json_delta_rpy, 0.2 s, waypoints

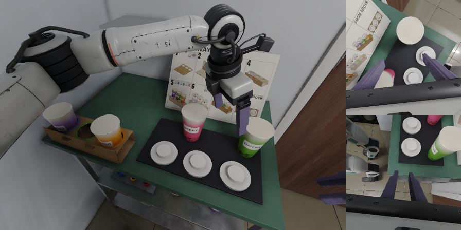R 367 -284 142, 10 49 -87, 98 -20 0, 30. L 517 -64 184, 16 -28 -95, -86 -52 0, 110. Base. Head 14 44. Camera 150 20 508, 71 17 -69, 23 -97 0

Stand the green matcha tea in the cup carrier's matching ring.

{"right": {"position": {"x": 0.1, "y": -0.3, "z": -0.1}, "rotation": {"roll": 0.1, "pitch": 0.0, "yaw": 0.0}}, "left": {"position": {"x": 7.3, "y": -47.5, "z": 0.0}, "rotation": {"roll": -0.4, "pitch": -0.6, "yaw": -1.5}}, "head": {"pan": -0.1, "tilt": -0.1}}
